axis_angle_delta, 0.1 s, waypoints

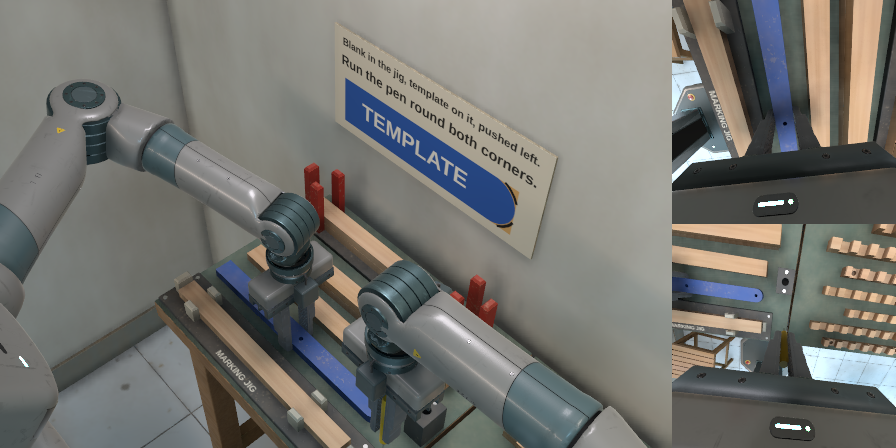R 480 -59 936, -2 1 -100, -1 -100 -1, 12. L 538 205 815, 0 0 -100, 100 0 0, 32. Base. Camera 86 -416 1861, 46 52 -72, 75 -66 -1

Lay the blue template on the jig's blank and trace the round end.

right position: 0.0 0.0 0.0; gripper: 0.0
left position: 0.0 0.0 0.2; rotation: -0.17 0.97 -0.15 0.4; gripper: 0.0
base: 0.0 -0.1 0.0
